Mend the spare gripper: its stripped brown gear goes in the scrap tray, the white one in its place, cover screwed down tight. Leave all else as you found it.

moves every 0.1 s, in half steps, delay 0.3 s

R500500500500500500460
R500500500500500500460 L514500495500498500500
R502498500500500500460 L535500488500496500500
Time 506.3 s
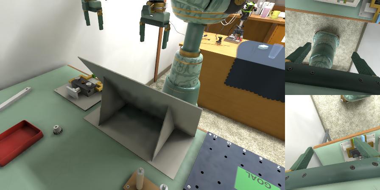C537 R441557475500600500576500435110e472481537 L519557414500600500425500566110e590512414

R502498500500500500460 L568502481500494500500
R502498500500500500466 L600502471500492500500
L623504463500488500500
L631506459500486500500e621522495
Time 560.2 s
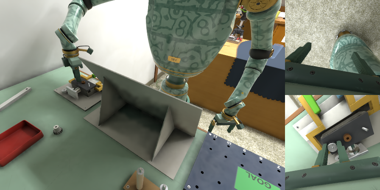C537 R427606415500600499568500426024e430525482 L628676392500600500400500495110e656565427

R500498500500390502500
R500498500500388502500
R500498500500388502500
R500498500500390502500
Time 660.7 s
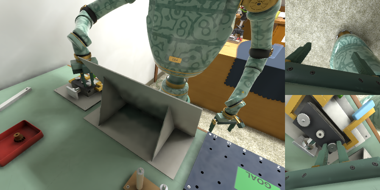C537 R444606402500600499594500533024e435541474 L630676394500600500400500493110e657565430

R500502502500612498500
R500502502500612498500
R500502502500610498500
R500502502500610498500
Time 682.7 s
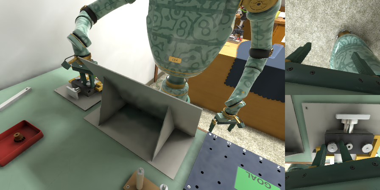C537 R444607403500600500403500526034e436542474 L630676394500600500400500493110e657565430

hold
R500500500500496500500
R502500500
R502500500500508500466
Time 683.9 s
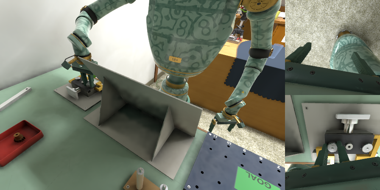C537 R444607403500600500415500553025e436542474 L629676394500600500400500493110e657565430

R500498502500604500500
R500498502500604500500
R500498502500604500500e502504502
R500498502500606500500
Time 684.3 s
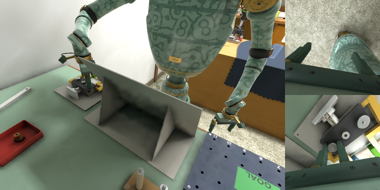C537 R444607403500600500478500597025e435541473 L629676394500600500400500493110e657565430

R500498502500604498500
R500498502500600498500
R500498502500584500500
R500498502500566500500
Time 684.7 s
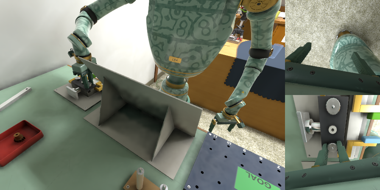C537 R444607402500600500545500589025e436542474 L629676394500600500400500493110e657565430

R500498502500556500500
R500498504500554500500
R500498504500554500500
R500498504500554498500
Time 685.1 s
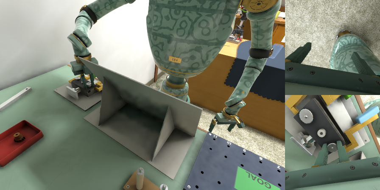C537 R444607402500600500587500549025e436541474 L629676394500600500400500493110e657565430

R500498502500554498500
R500498502502554498500
R500498502502554498500
R500498504500554500500
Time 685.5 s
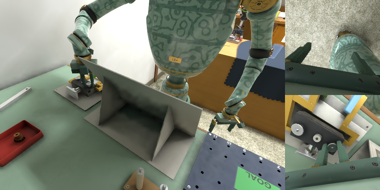C537 R444607402500600499600500506025e435541474 L630676394500600500400500493110e657565430

R500498504500554500500e504504504
R500498504500554500500
R500498502500554498500
R500498502500554498500
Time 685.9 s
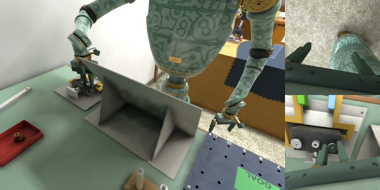C537 R444607402500600500594500465025e436541474 L630676394500600500400500493110e657565430

R500498502500556498500
R500498502500554498500
R500498502500540500500
R500500500500480500500
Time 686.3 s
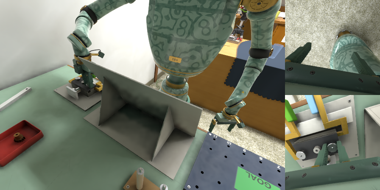C537 R444607402500600500576500435025e436542474 L629676394500600500400500493110e657565430

hold
hold
hold
hold
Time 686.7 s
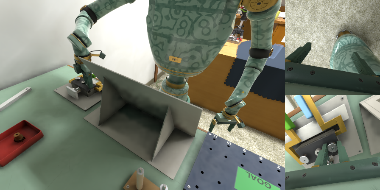C537 R444607403500600500571500429025e436541473 L630676394500600500400500493110e657565430

R500500500500514500500
R500500500500530500500
R500500500500538500500
R500500500500540500500
R500500500500538500500
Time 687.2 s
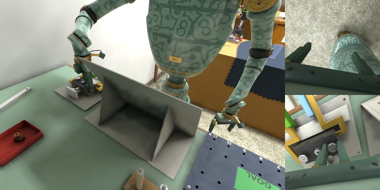C537 R444607403500600500569500427025e436541473 L629676394500600500400500493110e657565430

R500498500500534500500
R500498500500522500500
hold
hold
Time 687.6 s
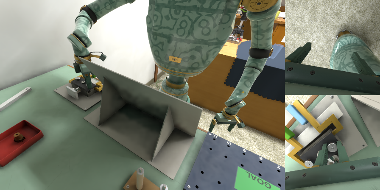C537 R444607402500600500546500411024e435541473 L629676394500600500400500493110e657565430

hold
hold
R500498500500514500500
R500498500500524500500
R500498500498526500500
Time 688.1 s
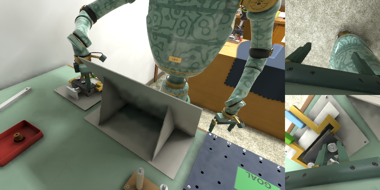C537 R444607402500600500538500407024e435541473 L629676394500600500400500493110e657565430

R502498500498526500500
R502500500500518500500
hold
hold
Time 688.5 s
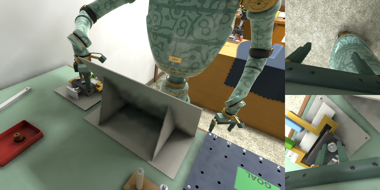C537 R444607402500600500524500403024e435541473 L629676394500600500400500493110e657565430

R502498500500502498540
R502494500500502498540
R500482500500502500540
R498464502500498500515
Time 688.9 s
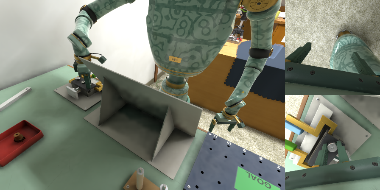C537 R444607402500600500519500402024e435541473 L629676394500600500400500493110e657565430

R491438507500484500500
R481420513500466500500
R470422522500442500500
R460430527500424500500
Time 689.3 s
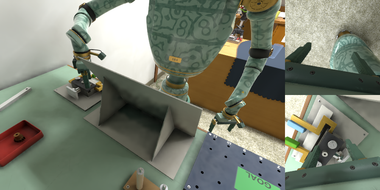C537 R444601403500600500521500402069e434539474 L629676394500600500400500493110e657565430

R458438529500420500500e492456531
R462446527502426500500
R470462522502442500500
R479474513500462500500
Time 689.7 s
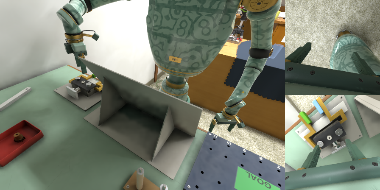C537 R437585408500600499562499422069e431528479 L629676394500600500400500493110e657565430

R491488507500482500500
hold
hold
hold
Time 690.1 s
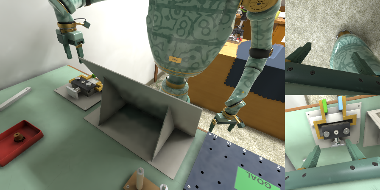C537 R431577411500600499587500450069e430521484 L630676394500600500400500493110e657565430

hold
hold
hold
hold
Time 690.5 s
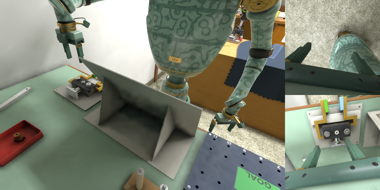C537 R432577412500600500587500451069e430520484 L629676394500600500400500493110e657565430

hold
hold
hold
hold
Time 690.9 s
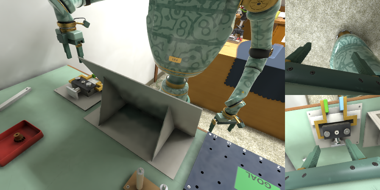C537 R432577412500600500587500451069e430520484 L629676394500600500400500493110e657565430

done
